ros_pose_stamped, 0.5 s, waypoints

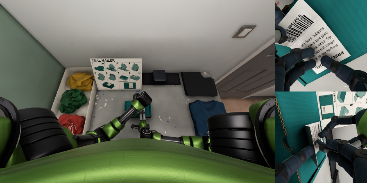R 285 -27 104, 93 8 -36, 36 -6 93, 21, tips 0 -21 146, 12 16 146, -12 17 147. L 360 -23 79, -5 -14 -99, 70 70 -13, 8, tips 0 8 141, 12 -20 145, -12 -16 146. Base. Head 0 65. Camera 92 -1 903, 43 0 -90, 0 -100 0
right_pose: {position: {x: 0.2845, y: -0.0271, z: 0.1042}, orientation: {x: 0.584, y: 0.581, z: 0.436, w: 0.362}}
right_gripper: {position: 0.0212}
right_thumb: {thumb_x: 0.0000, thumb_y: -0.0213, thumb_z: 0.1462}
right_index: {index_x: 0.0115, index_y: 0.0164, index_z: 0.1464}
right_middle: {middle_x: -0.0115, middle_y: 0.0175, middle_z: 0.1465}
left_pose: {position: {x: 0.3596, y: -0.0235, z: 0.0787}, orientation: {x: 0.381, y: 0.921, z: -0.075, w: 0.006}}
left_gripper: {position: 0.0085}
left_thumb: {thumb_x: 0.0000, thumb_y: 0.0079, thumb_z: 0.1408}
left_index: {index_x: 0.0115, index_y: -0.0196, index_z: 0.1447}
left_middle: {middle_x: -0.0115, middle_y: -0.0157, middle_z: 0.1456}
base: {forward: 0.0000, left: 0.0000, turn_left: 0.000}
head: {pan: 0.001, tilt: 1.131}

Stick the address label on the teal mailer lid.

right_pose: {position: {x: 0.2678, y: -0.0267, z: 0.1092}, orientation: {x: 0.585, y: 0.581, z: 0.433, w: 0.365}}
right_gripper: {position: 0.0039}
right_thumb: {thumb_x: 0.0000, thumb_y: -0.0045, thumb_z: 0.1400}
right_index: {index_x: 0.0115, index_y: 0.0162, index_z: 0.1465}
right_middle: {middle_x: -0.0115, middle_y: 0.0165, middle_z: 0.1465}
left_pose: {position: {x: 0.3600, y: -0.0222, z: 0.0705}, orientation: {x: 0.382, y: 0.922, z: -0.072, w: 0.009}}
left_gripper: {position: 0.0170}
left_thumb: {thumb_x: 0.0000, thumb_y: 0.0163, thumb_z: 0.1449}
left_index: {index_x: 0.0115, index_y: -0.0184, index_z: 0.1466}
left_middle: {middle_x: -0.0115, middle_y: -0.0160, middle_z: 0.1456}
base: {forward: -0.0002, left: 0.0000, turn_left: 0.000}
head: {pan: 0.001, tilt: 1.128}
